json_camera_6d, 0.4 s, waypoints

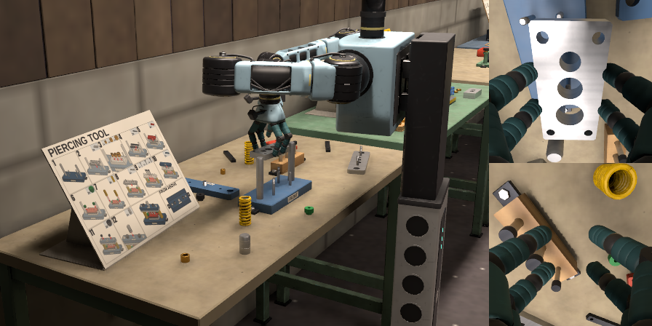R 84 -107 2150, 1 95 30, -44 -26 86, 30, tips 19 -23 131, 19 23 131, -19 23 131, -19 -23 131. L 71 -42 1867, 0 95 30, -78 -18 60, 49, tips 19 32 130, 19 -33 131, -19 -33 131, -19 32 131. Base. Camera 665, -1 -95 -30
{"right": {"position": [0.084, -0.107, 2.150], "rotation": [-0.900, 0.139, -0.413, -0.435, -0.264, 0.861], "gripper": 0.030, "thumb": [0.019, -0.023, 0.131], "index": [0.019, 0.023, 0.131], "middle": [-0.019, 0.023, 0.131], "ring": [-0.019, -0.023, 0.131]}, "left": {"position": [0.071, -0.042, 1.867], "rotation": [-0.627, 0.234, -0.743, -0.779, -0.183, 0.599], "gripper": 0.049, "thumb": [0.019, 0.032, 0.130], "index": [0.019, -0.033, 0.131], "middle": [-0.019, -0.033, 0.131], "ring": [-0.019, 0.032, 0.131]}, "base": [0.000, 0.000, 0.000]}

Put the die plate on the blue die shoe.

{"right": {"position": [0.084, -0.107, 2.150], "rotation": [-0.900, 0.139, -0.413, -0.436, -0.266, 0.860], "gripper": 0.030, "thumb": [0.019, -0.023, 0.131], "index": [0.019, 0.023, 0.131], "middle": [-0.019, 0.023, 0.131], "ring": [-0.019, -0.023, 0.131]}, "left": {"position": [0.088, -0.011, 1.855], "rotation": [-0.531, 0.257, -0.807, -0.847, -0.146, 0.511], "gripper": 0.034, "thumb": [0.019, 0.006, 0.122], "index": [0.019, 0.007, 0.114], "middle": [-0.019, 0.008, 0.115], "ring": [-0.019, -0.008, 0.115]}, "base": [0.000, 0.000, 0.000]}
